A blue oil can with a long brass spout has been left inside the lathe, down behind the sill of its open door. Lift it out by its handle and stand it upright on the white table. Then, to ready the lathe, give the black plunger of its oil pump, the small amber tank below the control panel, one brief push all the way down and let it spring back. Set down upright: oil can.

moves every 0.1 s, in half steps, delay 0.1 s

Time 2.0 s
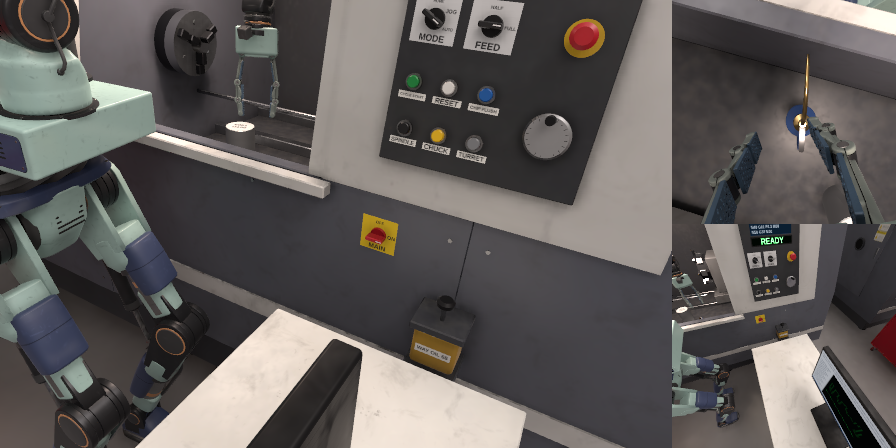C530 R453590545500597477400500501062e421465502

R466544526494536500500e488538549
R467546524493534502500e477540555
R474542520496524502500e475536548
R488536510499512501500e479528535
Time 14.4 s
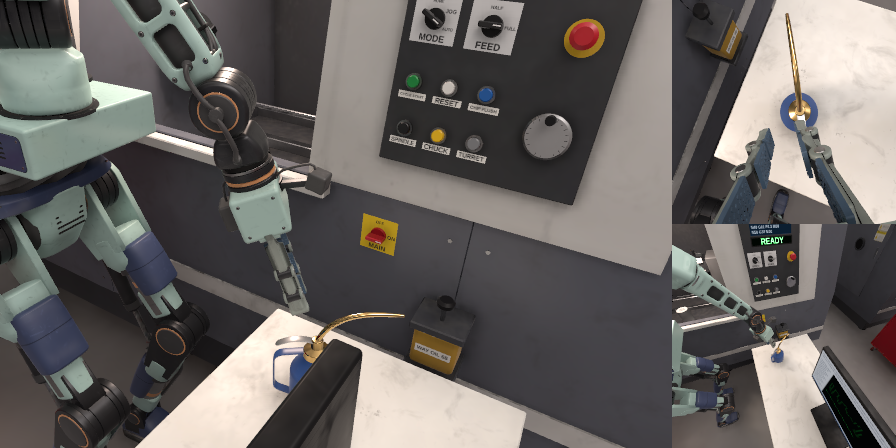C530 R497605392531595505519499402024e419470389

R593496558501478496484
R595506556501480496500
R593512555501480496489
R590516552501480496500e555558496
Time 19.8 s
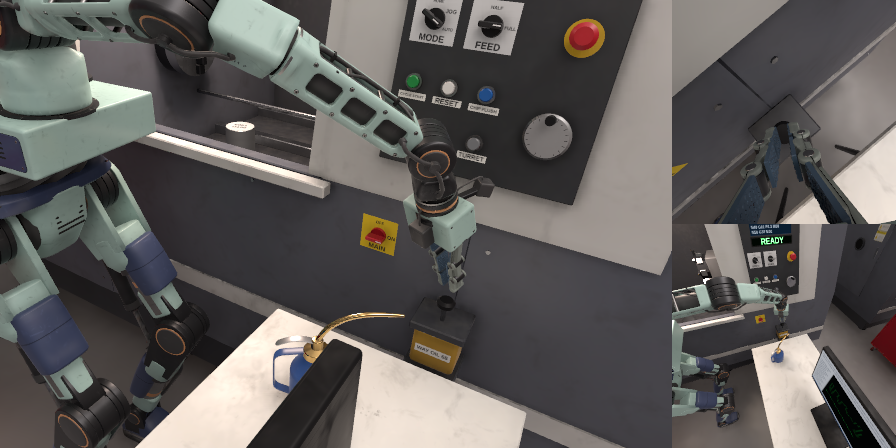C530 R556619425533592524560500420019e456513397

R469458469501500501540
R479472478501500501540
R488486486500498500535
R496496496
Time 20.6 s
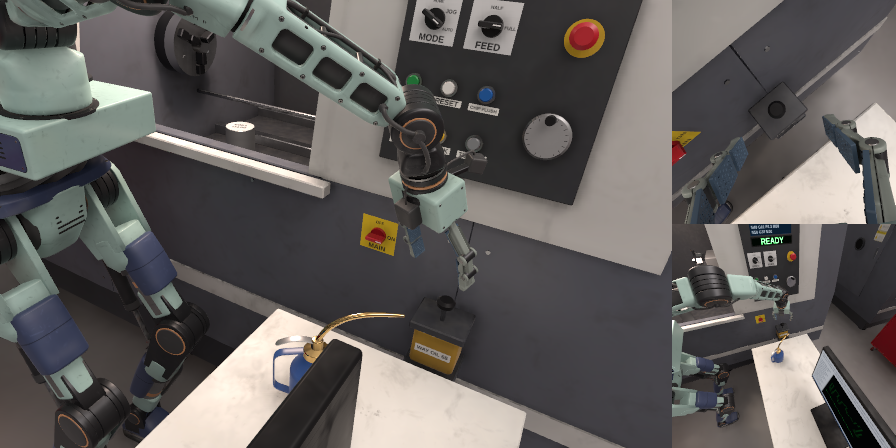C530 R549608417533591524560500420096e448504390

hold
hold
hold
hold
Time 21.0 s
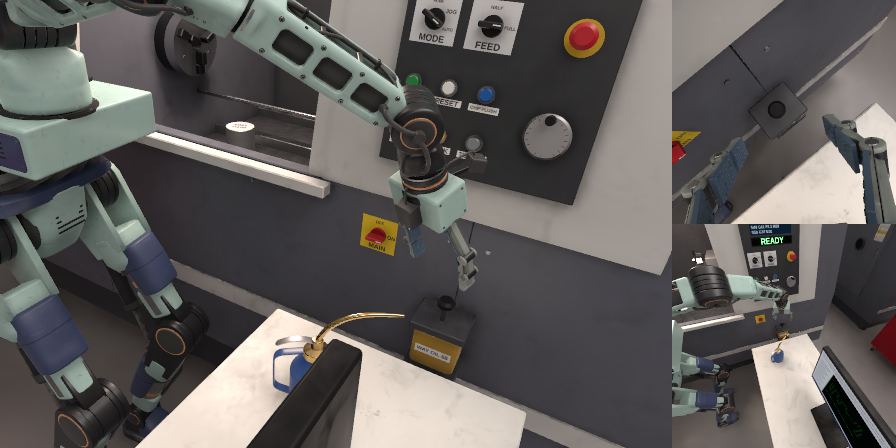C530 R549608417532591524560500420096e449504390

hold
hold
hold
hold
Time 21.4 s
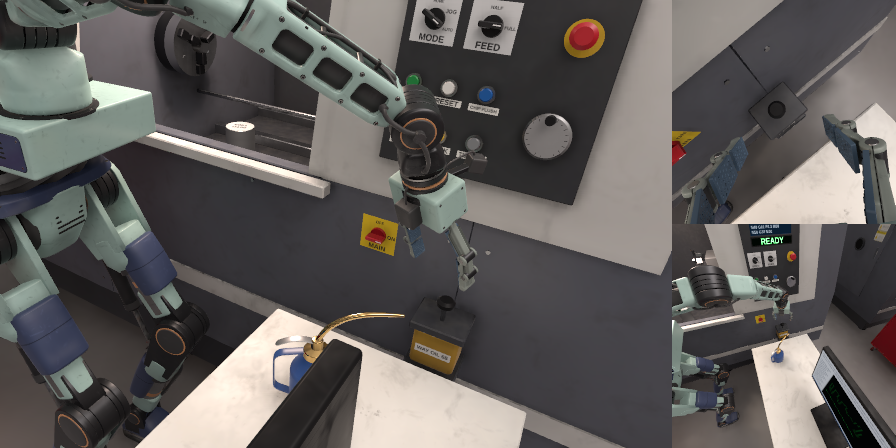C530 R549609417532591524560500420096e449504390

done
